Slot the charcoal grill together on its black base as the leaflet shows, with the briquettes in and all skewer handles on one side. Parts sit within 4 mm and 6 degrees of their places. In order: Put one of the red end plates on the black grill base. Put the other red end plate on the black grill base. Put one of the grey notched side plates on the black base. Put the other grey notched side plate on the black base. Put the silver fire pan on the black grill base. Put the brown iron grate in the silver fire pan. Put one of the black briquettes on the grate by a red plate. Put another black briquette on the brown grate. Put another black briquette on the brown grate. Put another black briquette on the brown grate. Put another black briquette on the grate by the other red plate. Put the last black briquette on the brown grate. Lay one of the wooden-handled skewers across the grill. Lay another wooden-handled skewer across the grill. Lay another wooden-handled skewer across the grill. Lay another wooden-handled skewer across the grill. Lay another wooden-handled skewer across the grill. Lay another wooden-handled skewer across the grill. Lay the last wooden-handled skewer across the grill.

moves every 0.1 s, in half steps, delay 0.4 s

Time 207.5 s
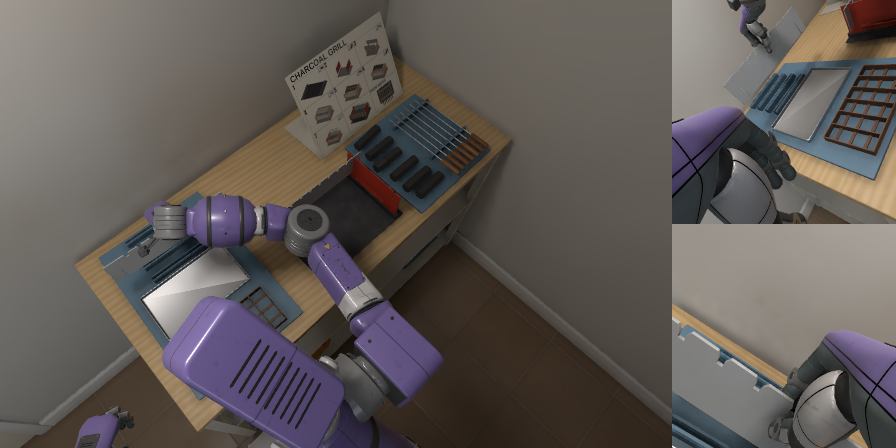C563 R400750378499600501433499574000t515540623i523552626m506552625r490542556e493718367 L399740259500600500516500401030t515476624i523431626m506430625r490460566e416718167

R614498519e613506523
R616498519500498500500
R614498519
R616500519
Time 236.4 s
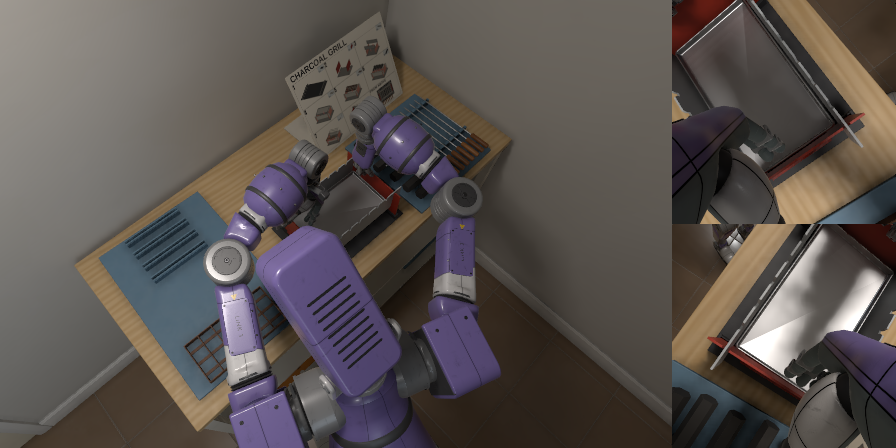C563 R536752438552570549447571454096t516488623i521606624m504606626r488607622e572714378 L478753386447572455447430451096t515512623i524394624m506394625r490460567e449708337

R519488446488530517500e553498487 L443520415518500478500t500487500i500512500m500512500
R520488442490532517500 L441522411520500476500t500486500i500511500m500512500
R520488442490534517500 L441520411520500476500t500485500i500512500m500512500
R520490442490534517500 L439524412520500476500t500488500i500512500m500512500
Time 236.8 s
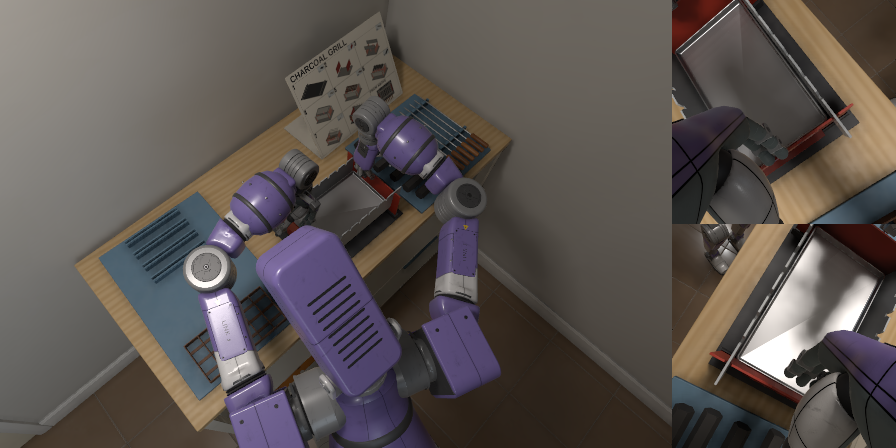C563 R538751432553575540439567457096t516488623i521606624m504606626r488607622e577714377 L473755378453578460442438447077t515498624i524407626m506404625r490460567e430709328

R522488443492532519500 L439522412520500476500t500491500i500512500m500512500
R522488443494532519500 L441522409518500476500t500499500i500506500m500511500
R522488441494532521500 L441524411518500476500t500498500i500504500m500505500
R522488441494532521500 L441530413518500476500m500501500r500500499
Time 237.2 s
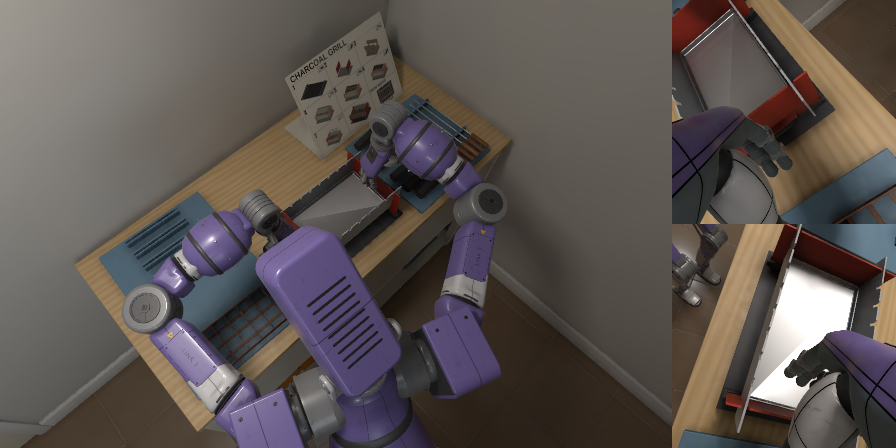C563 R541749419550584522422555469096t516488623i521606624m504606626r488607622e590715373 L461760360467590473433457439046t515482624i524422626m506419625r490460567e405716305

R524490441496534520500 L441538413518500478500t500491498i499506499m500502499r500500498
R522488441498534520500 L444548419516500480500t500499500i500501500m500501500r501500500
R522488440498534520500 L453562432514500482500t500495499i500503499m500504499r500500499
R522490440498532520500 L465570449511498487500t500503501i500497500m500500501r500500501
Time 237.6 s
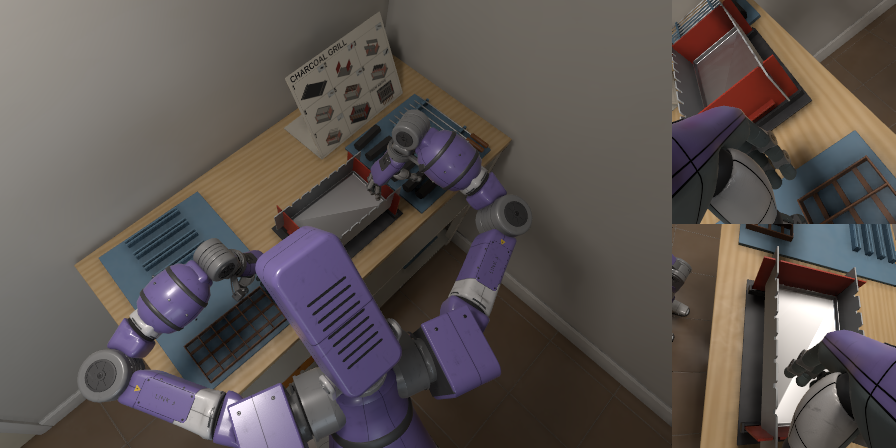C563 R545747406541591508410542487096t516488623i521606624m504606626r488607622e604717366 L449766342483598487427479435031t515477624i524431626m506431625r490460567e394723272

R524490441500532520500 L479564470507500491500i500498500
R524490441502532520500 L488550485
R524490439504532520500 L496528496
R522490440504532520500
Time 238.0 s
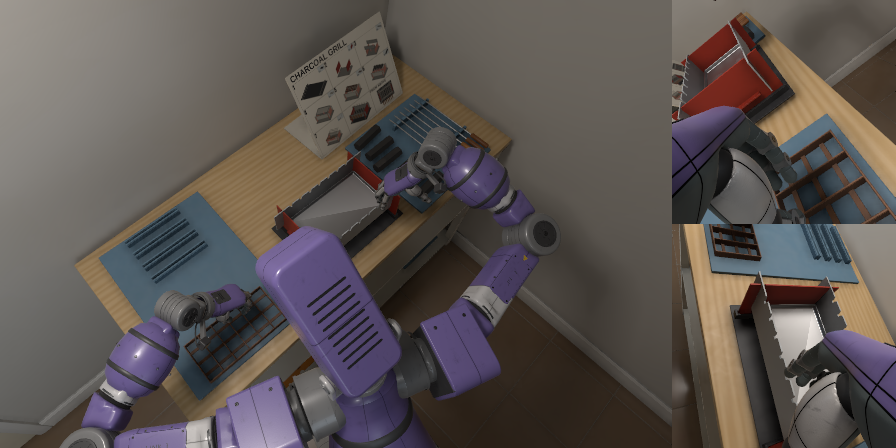C563 R549744393528596499404528509096t516488623i521606624m504606626r488607622e617718354 L439777327497600498425497433023t515472624i523434625m506433625r490460565e395724244

R522490440506532520500e549508411
R521490444506530518500
R518492454505524514500
R513494467503518510500
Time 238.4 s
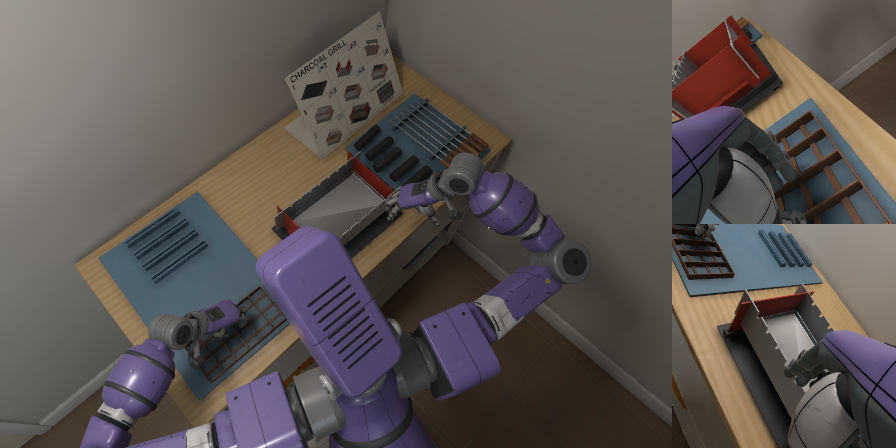C563 R554743380513599497406513532096t516488623i521606624m504606626r488607622e630718337 L437785325500600500425500434027t515474624i523432625m506432626r490460566e396724241

R506498483
hold
R500500502500500500500
hold
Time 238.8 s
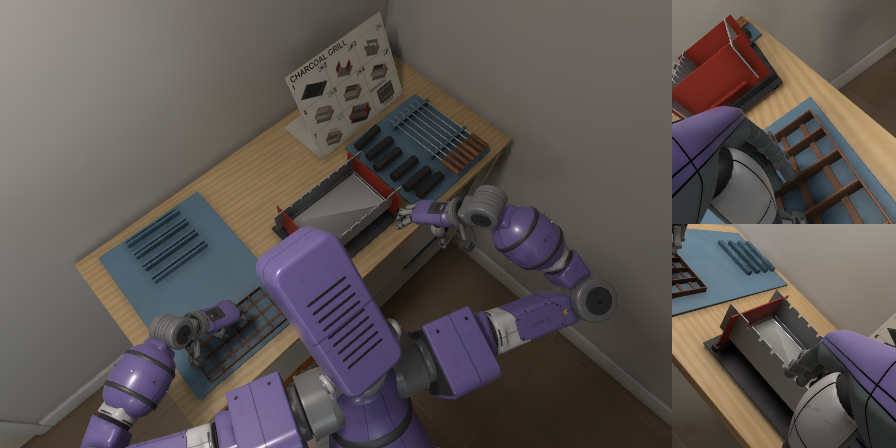C563 R557741370502600500413501550096t516488623i521606624m504606626r488607622e636721321 L437785325500600500425500434028t515474624i523432625m506432626r490460566e396725241

R500500500 L500502500t500497500i500502500m500504499
L500512498500498500500t500495500i500504500m500506499
L500524498t500495500
L500536498t500495500i500504500m500505500
L502544500t500496500i500504500m500504500
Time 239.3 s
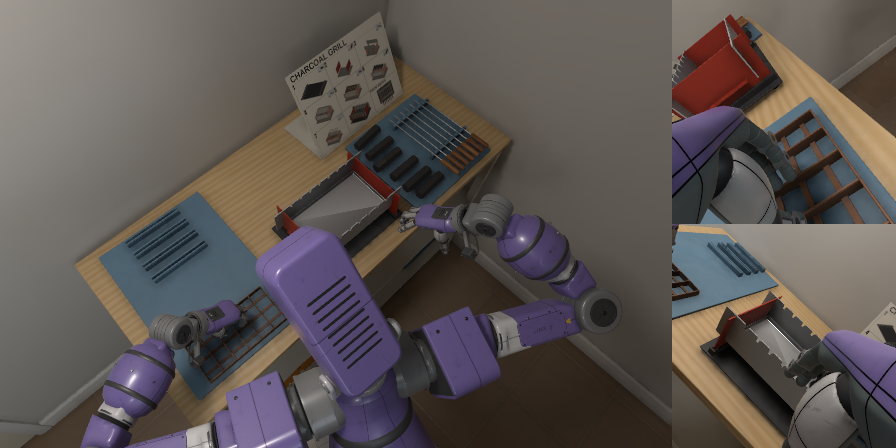C563 R557740368500600500415500552096t516488623i521606624m504606626r488607622e636721320 L437785325500600500425500434027t515474624i523432625m506432626r490460566e396725241

L500540500t500496500i500504500m500504500
L500530500t500496500i500504500m500504500
L500518500t500495500i500504500m500504500
Lt500495500i500504500m500504500
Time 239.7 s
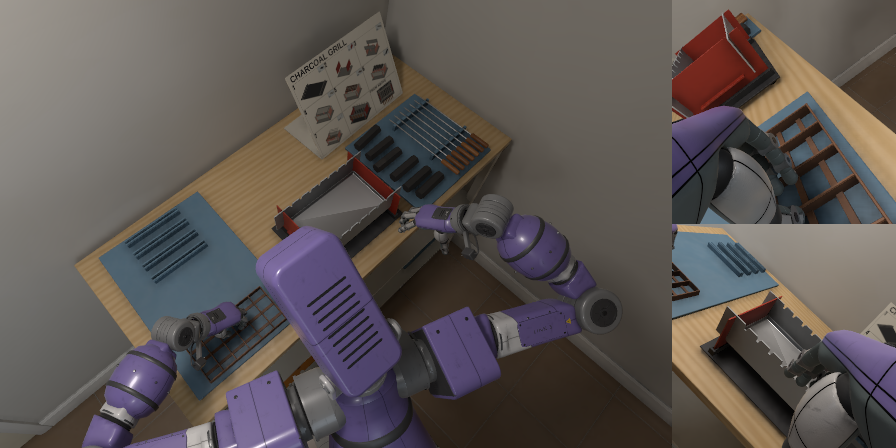C563 R557741368500600500415500552096t516488623i521606624m504606626r488607622e636721320 L437791324500600500426500433016t515468624i523437625m506439625r490460566e396726242

L500502500t499495500i500504500m500504500
Lt499494499i500505500m500502500
Lt499494500i500505500m500499500
Lt500498500i500502500m500501500
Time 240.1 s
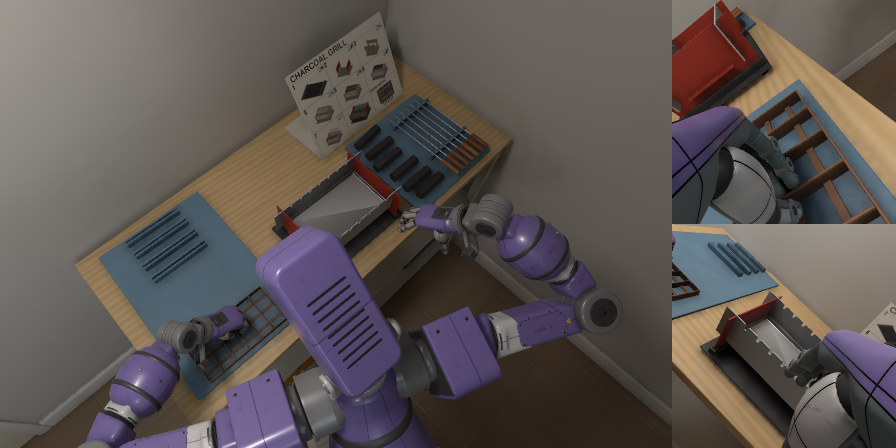C563 R557740368500600500415500552096t516488623i521606624m504606626r488607622e636721320 L437796324500600500426500433006t516464625i523442625m506444625r490460566e396727243

Lt501491497i499503498m500505498r500500499
Lt502483493i498507496m500509496r500500497
L500500500t503477489i497511495m499511494
L500482500r500500497
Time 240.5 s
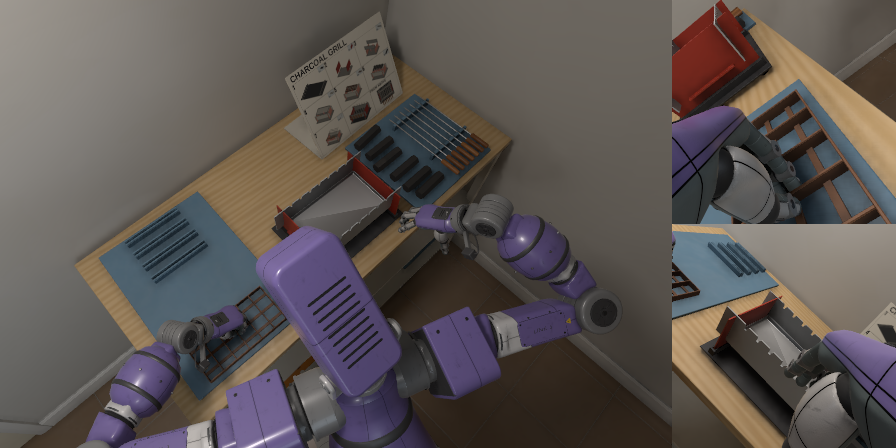C563 R557741368500600500415500552096t516488623i521606624m504606626r488607622e636721320 L437796325500600500426500433001t515460625i524445626m506444626r490460566e396727243

L500460500t502478490m499511494r500500497
L503428506
L507402511500502500500r500500497
L516394522500504500500
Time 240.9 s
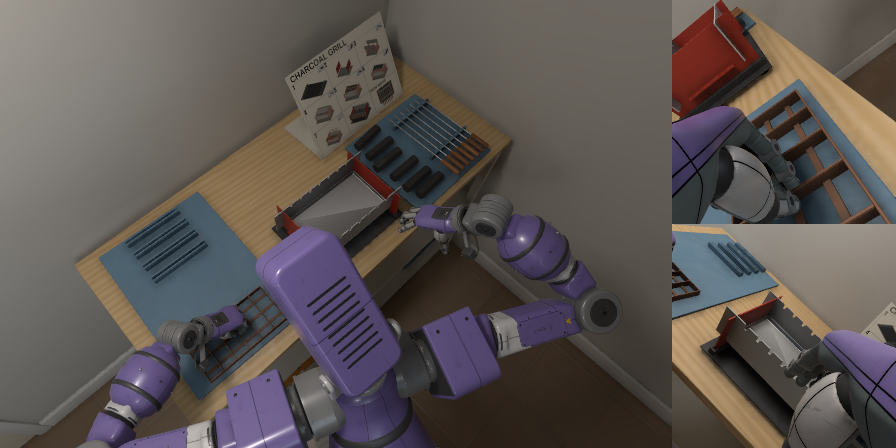C563 R557741368500600500415500552096t516488623i521606624m504606626r488607622e636721320 L437796324500600500426500433000t515458624i523446625m506446625r490460563e396727243

L526400538500508500500i498512495r500499497e487492548
L538414555500512500500e484496582
L545428570500516500500e484496604
L552450577500518498500r500499498e492498617
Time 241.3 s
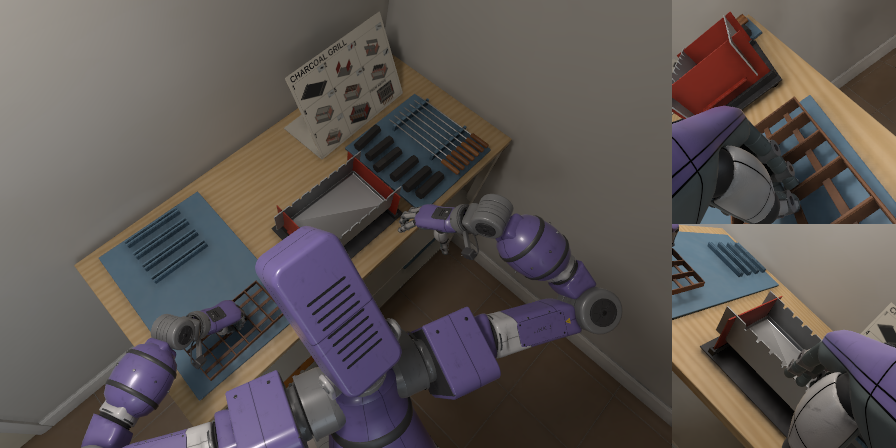C563 R557740368500600500415500552096t516488623i521606624m504606626r488607622e636721320 L438781326500600500425500433000t515458624i523445625m507446625r490460560e396724243

L557464587500520500500e501498629
L559476589500520500500e511498628
L559478589502520500500r500499499e520496619
L559480585502518500500e529496614
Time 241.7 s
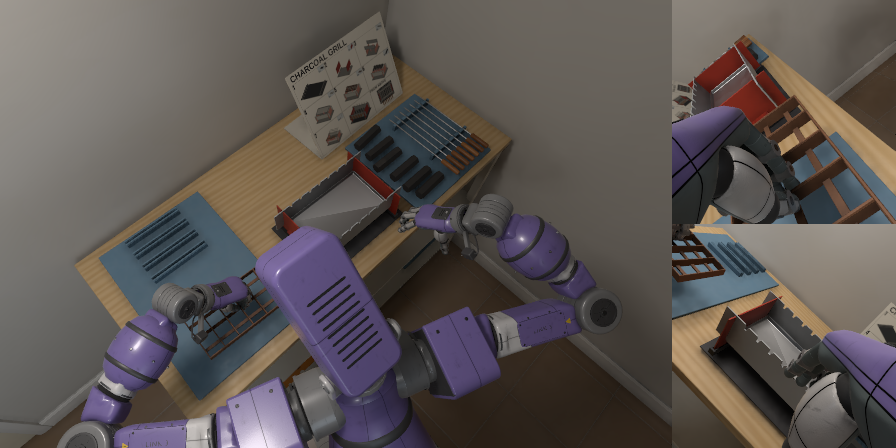C563 R557740368500600500415500552096t516488623i521606624m504606626r488607622e636721320 L446765338500600500419500441000t515458624i523445625m507446625r490459558e393724263

L554480579502518500500e534494599
L545484564502514500500
L531488545502510500500
L514492523
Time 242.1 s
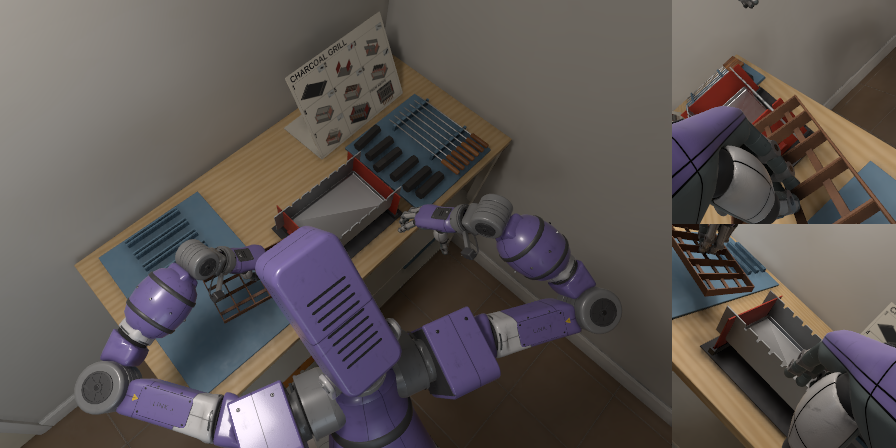C563 R557741369500600500415500552096t516488623i521606624m504606626r488607622e636721320 L458760356500600500412500453000t515458624i523445625m507446625r490458556e397723289

hold
hold
hold
hold
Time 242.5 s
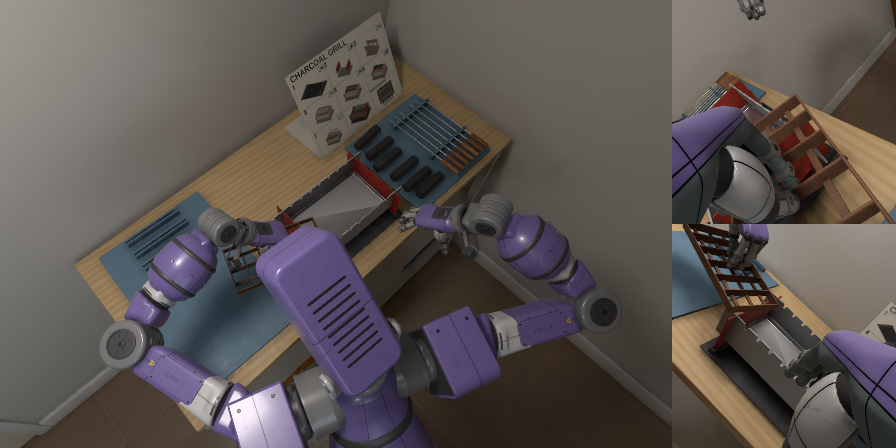C563 R557741369500600500415500552096t516488623i521606624m504606626r488607622e636721320 L467758368500600500408500462000t515458624i523445625m507446625r490457555e403723302

hold
hold
L500496498
hold
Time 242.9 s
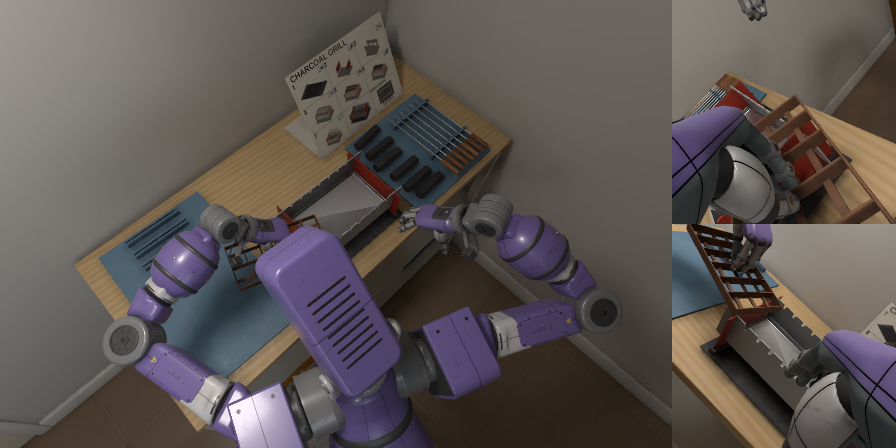C563 R557741368500600500415500552096t516488623i521606624m504606626r488607622e636721320 L467758368500600500408500462000t515458624i523445625m507446625r490457555e403723301

hold
hold
hold
B501497502
B501494503
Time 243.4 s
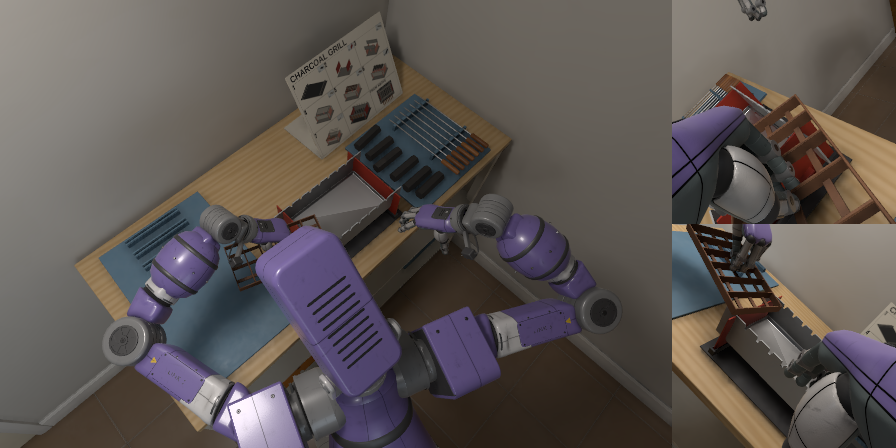C563 R557741369500600500415500552096t516488623i521606624m504606626r488607622e636721320 L467758368500600500408500462000t515458624i523445625m507446625r490457555e403723301

B502490505
B502486507
B503483509
B504480510
B505478511
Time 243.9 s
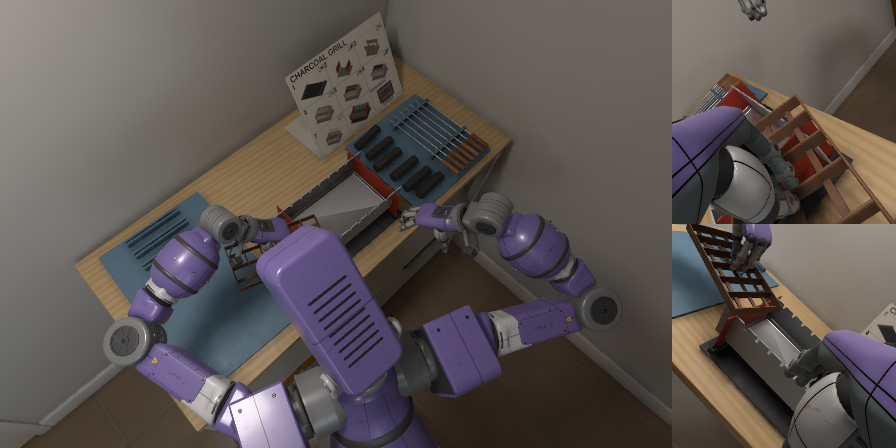C563 R558741370500600500414500552096t516488623i521606624m504606626r488607622e637721322 L468758369500600500408500461000t515458624i523445625m507446625r490457555e405723302

B505475513
B505472515
B506469516
B507467516
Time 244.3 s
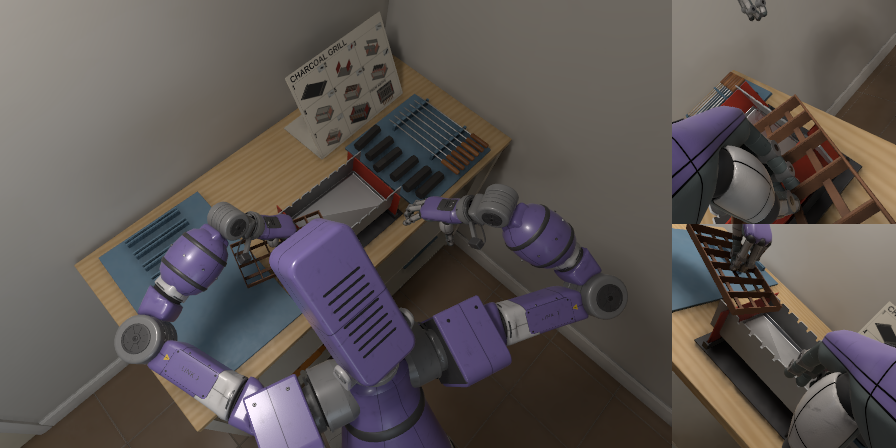C563 R562740376500600500413500549096t516488623i521606624m504606626r488607622e642721330 L472758372500600501409500458000t515458624i523445625m507446625r490457555e410723303

B507465518
B507464519
B507463519
B508461520
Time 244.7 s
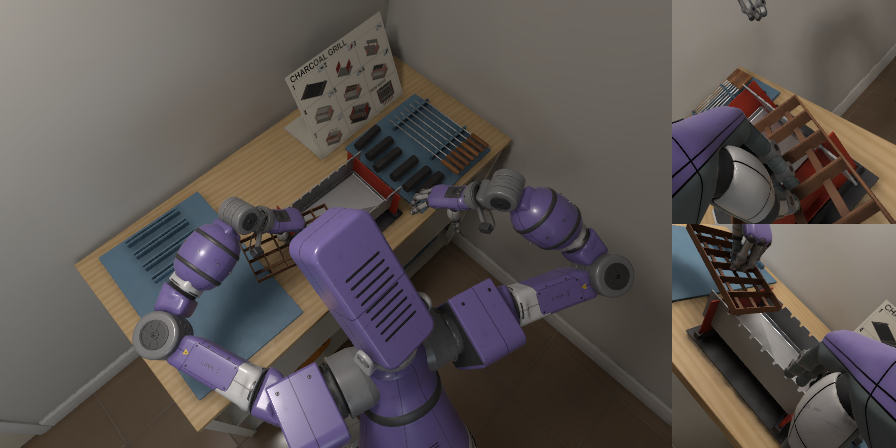C563 R568740385500600500411500545096t516488623i521606624m504606626r488607622e650721342 L478758377500600501411500454000t515458624i523445625m507446625r490457555e419723305

B508460521
Lt503479491m498512494 B509460521
L500496500 B509460521
B508459521
